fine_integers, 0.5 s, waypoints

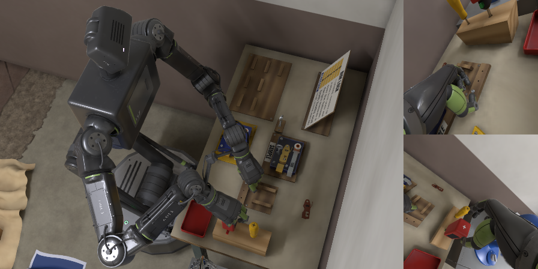R 475 -243 247, -1 0 -100, 100 -3 -1, 59, tips 15 10 124, 23 84 125, 6 84 125, -10 40 66, -22 39 60. L 473 -38 17, 0 1 -100, -77 64 1, 12, tips 17 -28 106, 18 -66 108, 6 -44 74, -10 -40 66, -22 -39 60. Base. Camera 669 -725 1755, -22 42 -88, 94 33 -7
47510,-24298,24735,-22470,-21897,90,5865,1460,1009,12439,2328,8389,12546,645,8359,12512,-996,4028,6592,-2169,3896,5957,47256,-3791,1717,-13266,28422,138,1172,1711,-2823,10621,1770,-6617,10756,588,-4374,7408,-968,-4032,6597,-2170,-3890,5966,0,0,0

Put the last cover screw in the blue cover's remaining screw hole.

47494,-24284,24747,-22468,-21894,93,5888,1468,983,12438,2326,8408,12546,644,8336,12484,-1000,4100,6596,-2147,3898,5969,47280,-3757,1202,-13262,28412,126,1056,1707,-3072,10617,1768,-6360,10753,580,-4400,7366,-969,-4010,6516,-2155,-3891,5977,21,-7,-2
